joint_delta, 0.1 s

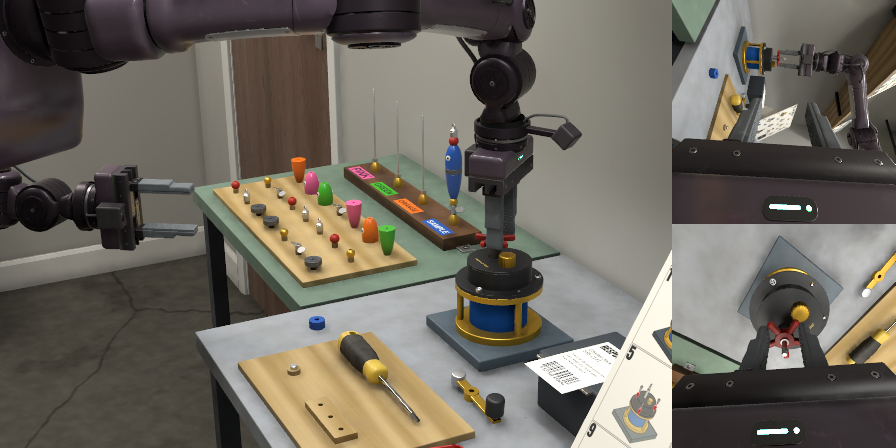R joints 100 63 -114 77 -76 8 1, 503 -456 148, 0 0 -100, -97 -23 0, 33. L joints -38 14 -22 120 -34 7 82, 297 -79 160, 51 -86 0, 0 0 100, 50. Torso joints 780. Base. Camera -629 -1207 693, 69 63 -36, 67 -75 -4

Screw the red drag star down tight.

R489502513499498495593467 L502500500495500503499500 T502 B500500500
